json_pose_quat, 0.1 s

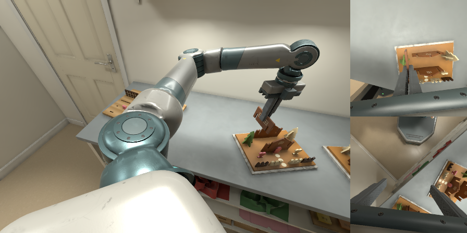R 601 -25 300, 0 0 -100, 0 100 0, 128. L 593 353 186, -1 -1 -100, 97 -22 0, 5. Base. Head 69 43. Camera 86 79 603, 26 68 -68, 93 -36 0
{"right": {"position": [0.601, -0.025, 0.300], "rotation": [0.001, -0.001, -1.000, 0.001], "gripper": 0.128}, "left": {"position": [0.593, 0.353, 0.186], "rotation": [0.000, 0.782, 0.623, -0.004], "gripper": 0.005}, "base": [0.000, 0.000, 0.000], "head": [1.205, 0.751]}

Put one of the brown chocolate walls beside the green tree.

{"right": {"rotation": [0.000, -0.001, -1.000, 0.000]}, "left": {"position": [0.622, 0.322, 0.164], "rotation": [0.004, 0.790, 0.613, -0.002], "gripper": 0.000}}
